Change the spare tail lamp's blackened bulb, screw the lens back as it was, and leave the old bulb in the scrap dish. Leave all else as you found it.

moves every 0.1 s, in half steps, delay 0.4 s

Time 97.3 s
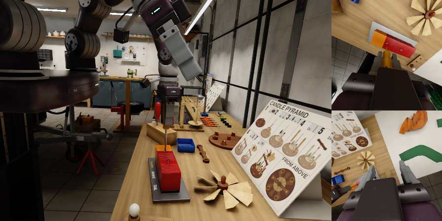C513 R515509342555583490482500402070e433413357 L504554418500600500553500415027e470438432

L498504502498386502500
L498504502498384502500
L496504502500384500500
L496504500500384500500
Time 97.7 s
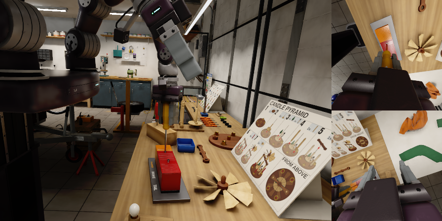C513 R515509342555583490482500402070e433413357 L504554417500600500598500482027e469438432

L498502502500392500500
L498498502498436500500
L498492502498490500500
L498490502500548500500
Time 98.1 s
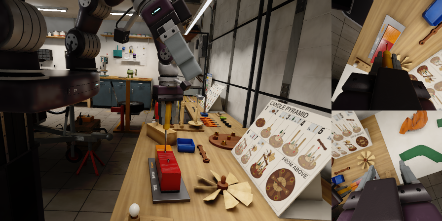C513 R515509342555583490482500402070e433413357 L504554417500600500579500561027e469438432

L498494502502590500500
L496498502502608500500
L496498500500612500500
L498498502500612500500
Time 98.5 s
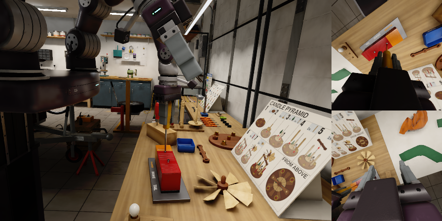C513 R515509342555583490482500402070e433413357 L504553418500600500571500570027e469437433

L500498502500612498500
L498498502500614498500
L498498502502614500500
L498498502502612500500
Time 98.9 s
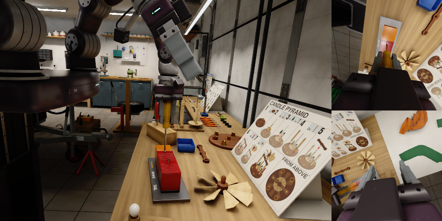C513 R515509342555583490482500402070e433413357 L504553418499600500600501496027e469437432

L498498500500612500500
L498498500500612498500
L498498502502614498500
L498498502502614498500
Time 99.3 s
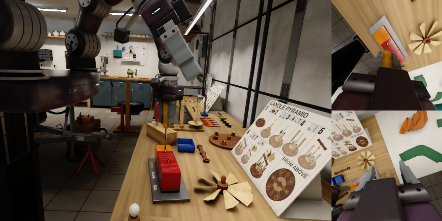C513 R515509342555583490482500402070e433413357 L504553418500600501564501423027e469437432

L498498500502612500500
L498498500502612500500
L500498500500614500500
L500498502500614500500
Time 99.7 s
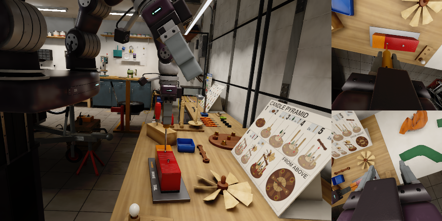C513 R515509342555583490482500402070e433413357 L504553418500600500486500401027e469437432

L498498502502612498500
L496498500502612498500
L496498500500612498500
L498498500500614500500
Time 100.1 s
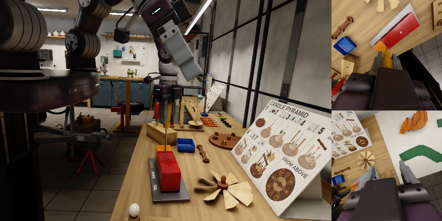C513 R515509342555583490482500402070e433413357 L504553418500600500417500444027e469437433

L498498500502608500500
L498498500502582498500
L498498500500552498500
L498498502500526500500
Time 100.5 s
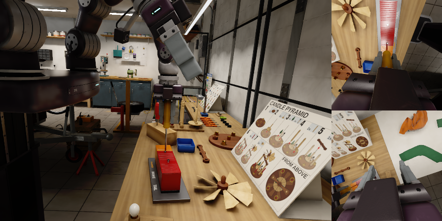C513 R515509342555583490482500402070e433413357 L504553418500600500401500513027e469437432

hold
hold
L498498500
hold
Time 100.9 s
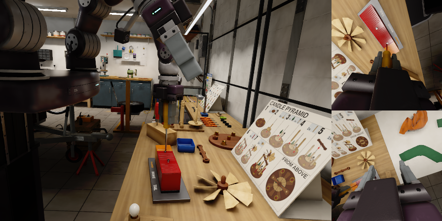C513 R515509342555583490482500402070e433413357 L504553418500600500422500562027e469437432

hold
L496504502
L498510502498498500500
L498508502498480500500
L498504502500456500500
L498504502500424500500
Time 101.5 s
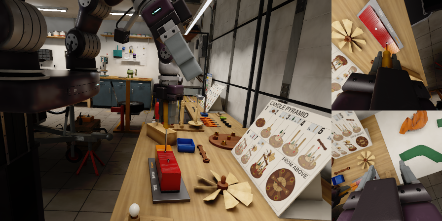C513 R515509342555583490482500402070e433413357 L504553418500600500422500563027e469437432

L500504502500400500500
L500504502500388500500
L498504502500386500500
L498504504498386500500
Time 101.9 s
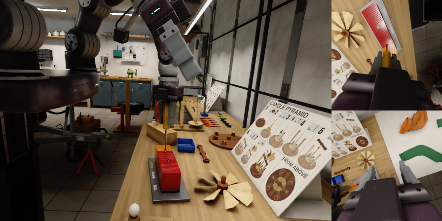C513 R515509342555583490482500402070e433413357 L504554418500600500406500535027e469438432

L498504504498386500500
L498504504500386500500
L498504502500386500500
L498504502500386500500
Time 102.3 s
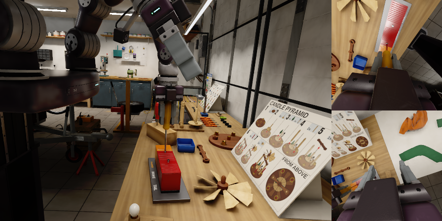C513 R515509342555583490482500402070e433413357 L504554418500600500410500455027e469438432

L498504504500386500500
L498504504498386500500
L498504504498386500500
L498504502500386502500
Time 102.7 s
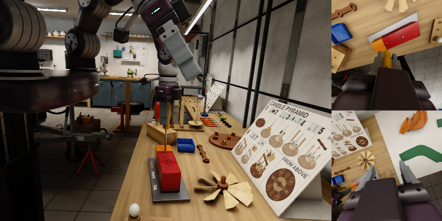C513 R515509342555583490482500402070e433413357 L504554418500600500463500407027e469438432

L498504502500386502500
L496504502500384500500
L496504502500384500500
L496504502500386500500
